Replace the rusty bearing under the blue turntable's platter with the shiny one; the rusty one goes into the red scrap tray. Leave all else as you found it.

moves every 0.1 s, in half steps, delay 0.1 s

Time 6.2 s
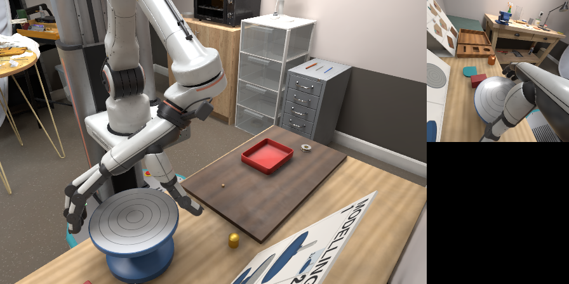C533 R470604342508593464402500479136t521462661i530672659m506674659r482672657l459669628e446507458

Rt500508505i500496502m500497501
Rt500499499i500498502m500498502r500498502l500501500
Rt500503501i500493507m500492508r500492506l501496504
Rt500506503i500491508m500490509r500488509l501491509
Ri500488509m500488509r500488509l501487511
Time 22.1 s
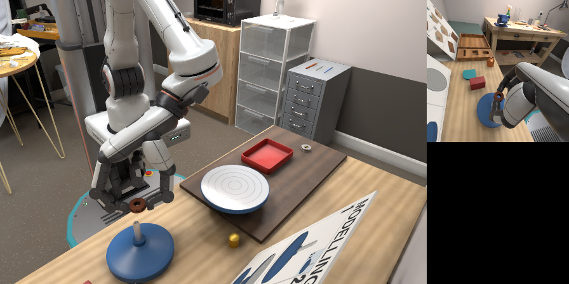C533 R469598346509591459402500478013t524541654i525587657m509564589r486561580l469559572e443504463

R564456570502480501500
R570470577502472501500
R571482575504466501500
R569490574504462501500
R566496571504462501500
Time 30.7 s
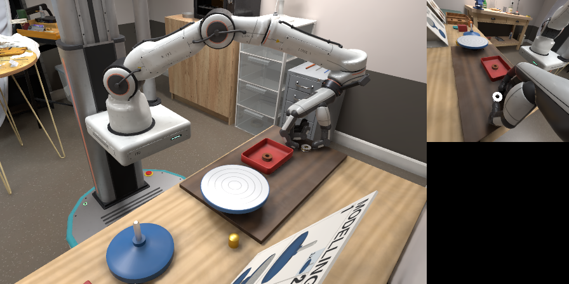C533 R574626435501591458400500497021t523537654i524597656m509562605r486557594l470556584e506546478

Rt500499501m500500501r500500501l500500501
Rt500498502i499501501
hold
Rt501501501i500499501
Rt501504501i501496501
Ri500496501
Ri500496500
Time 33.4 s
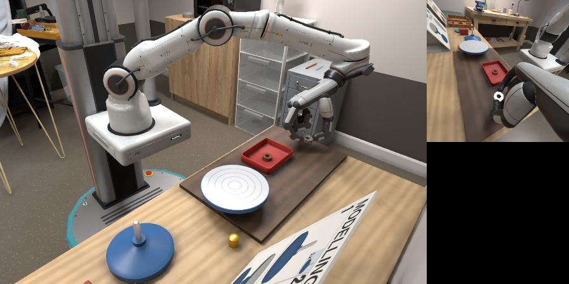C533 R574616434502591458400500497012t524542654i525589656m509563594r486560584l469558576e504544478

R443442453i500497499r500500499
R430444442500498500500t501504499i500496498m500500498l501500499
R423450438t501505498i501495498m500500497r500501497l501501498
R420456434499498502500m500501496r500501497l500501497
R418462432t501506498i501495498r500501497
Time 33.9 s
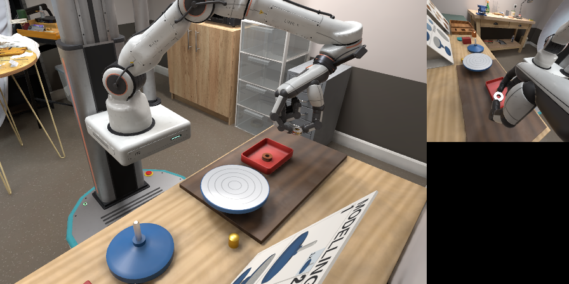C533 R559602421503591458400501495012t525542655i525589656m509563593r486560582l470558575e490526474

R417468431499498502500
R415470430499496502500i501494498m500500499
R417474431r499501499
R417476431499498502500
R415480430499496502500
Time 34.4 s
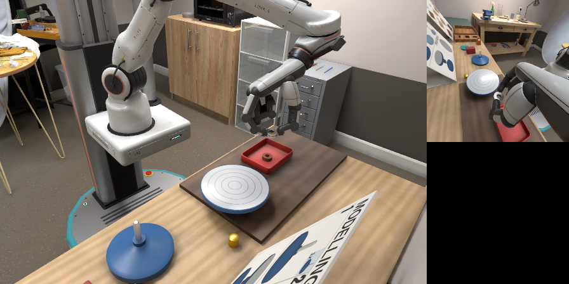C533 R537594402505591459400501491012t525543654i525589656m509564590r486561580l469559573e472513471

R414482428499496502500
R415486430499496502500
R414488428499496502500
R414490428499496502500
R414494428499496502500
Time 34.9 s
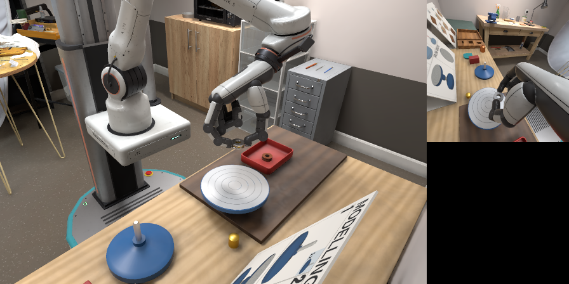C533 R514590383507591459401501486012t525543655i525588656m509564589r485561580l469559573e457507469

R413496430497496501500
R413500430497496501500
R413504430497496501500
R415508430
R417514431499498502500
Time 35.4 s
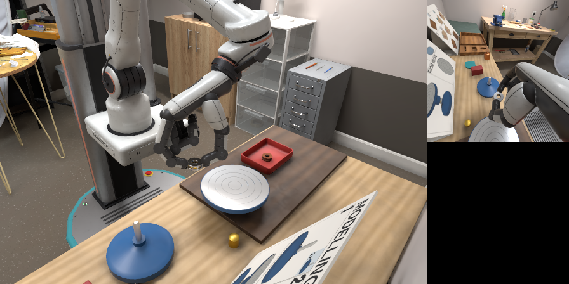C533 R492590363509591460402501481012t525543655i525588656m509564589r485561580l469559573e446504469

R418520432
R419532436497498501500
R429540444
R452540463
R473536480
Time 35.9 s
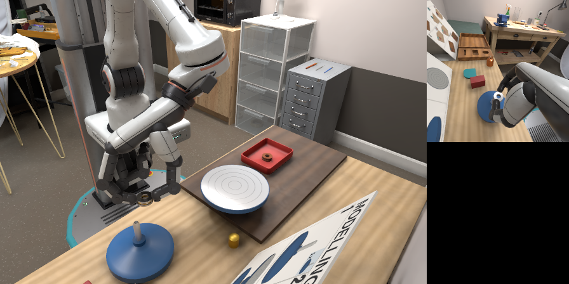C533 R470597346510591460402501479012t525543655i525588656m509564589r485561580l469559573e443504464

R489522494
hold
hold
Rt501504499i500496499
Rt501502499i500498499m500500501r500500501l501500501
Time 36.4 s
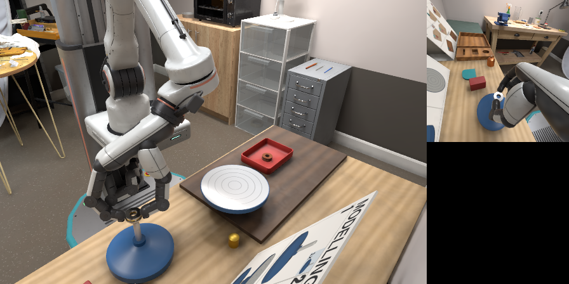C533 R467602343509591459402500479012t525543655i525588656m509564589r485561580l469559573e443505462

Rm500499503r500499502l501499502
Rm500499504r500499503l501499503
Rt500503499r500499503
hold
hold
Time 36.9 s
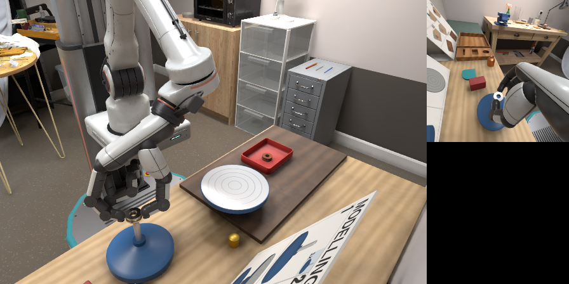C533 R467602343509591459402500479012t525542655i525589656m509563593r486560583l469558575e443505461

Rm500500501l501499501
hold
R499498502
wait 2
R499508502
R499516502
R499520502
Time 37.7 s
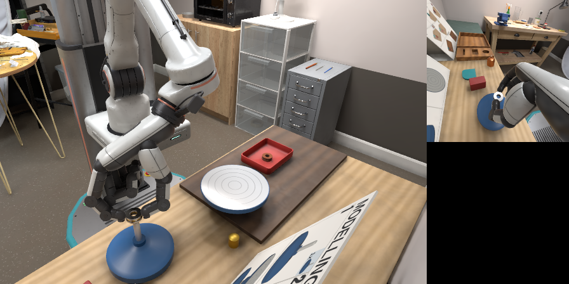C533 R467603343509591459402500479012t525542655i525589656m509563594r486559584l469557576e443505461

R499518502
R499520502
R499522502
R497530501
R497534501
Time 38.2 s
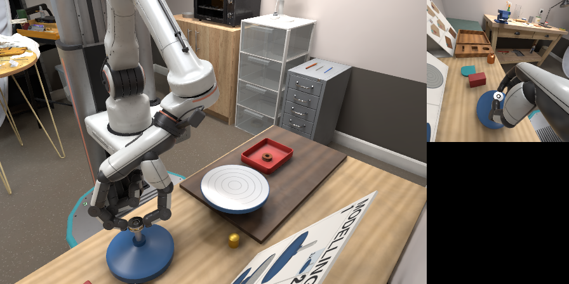C533 R467609343509591459402500479012t525542655i525589656m509563594r486559584l469557576e445506459

R499534502
R499526502t500502499
R497514501t500501500i500499500
R497504501t500499500i500501500
R499500502t500499500i500502500
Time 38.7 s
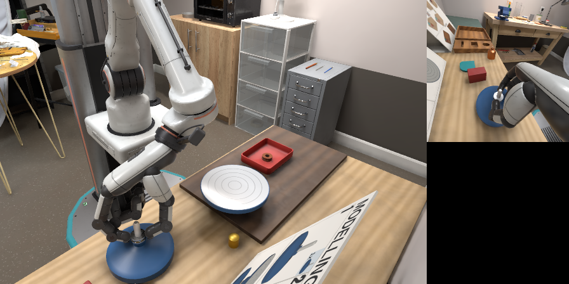C533 R467617343509591459402500480013t525542655i525589656m509563594r486559584l469557576e447508456

Rt500498500i500502500
Rt500497500i500503500
Rt499494500i499506500m500500502r500499502l500500501
Rt499496500i499506500m500499506r500499503l501498503
R499494504t499499500i499503500m500499508r500501505l501498504
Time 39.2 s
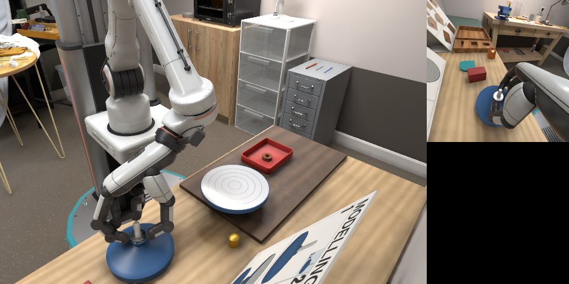C533 R467617343509591459402500480019t525538655i524594656m509563595r486559584l469557577e447508456

R497480509t499498500i499503500m500499507r500501505l501498504
R496464518i500503500m500500505r500500503l500500502
R495448526r500500503l501500503
R494444528r500499502
R494452521r500499502l501500502
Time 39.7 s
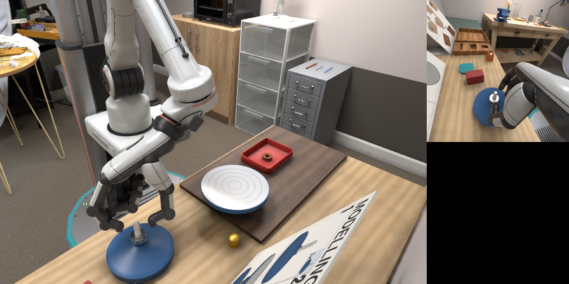C533 R466610347509591459402500479025t524534655i524600657m509562605r486559591l469555582e444505461

R497470514
R497486508r500499502l500501501
hold
Rm500500501
hold
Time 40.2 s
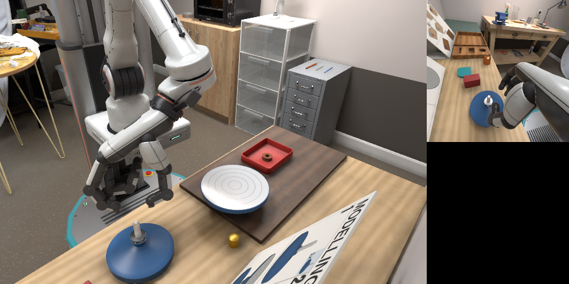C533 R466603350509591459402500479026t524534655i524600657m509562605r486557594l470556585e441503466

Rt500499501i500502501
Rt500488511i499518505m499504512r500500504
Rt500462518i500538505m497527539r498509531l501498516
Rt498437508i504561497m496578551r493552561l497520552
Rt494431485i507557490m498605529r491605551l489576559
Rt497453479i506537489m500586504r498616513l481619515
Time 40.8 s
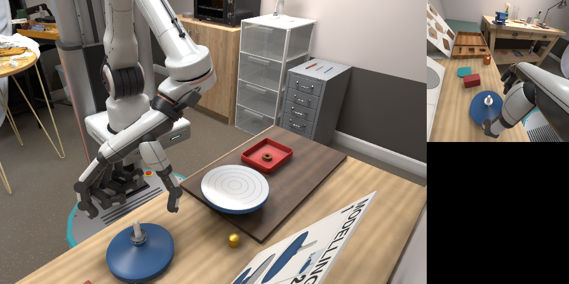C533 R466603350509591459402500479130t522482671i525653660m505614658r482586647l469562625e441503466

Rt497480484i503521490l489595483
Rt502495494m500519492r504527486l496548468
Rt502498496r502507495l502513485
R502492501t502504501i500497504m500500504r501497505l503501499
R505476504i500496505m500497505r500497505l502498503
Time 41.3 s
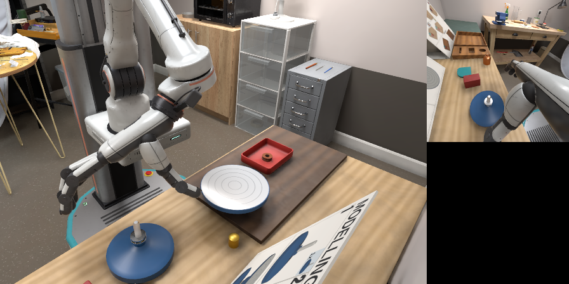C533 R466603350509591459402500479136t521448650i530684648m506684649r482685644l455678617e441503466

R516460510500498500500t500505503i500495505m500495505r500495505
R537446520502494501500i500499501m500499500l501498502
R557444530502490501500i500499501m500499501
R573452539502486501500i500499501
R578464543502484501500m500499501
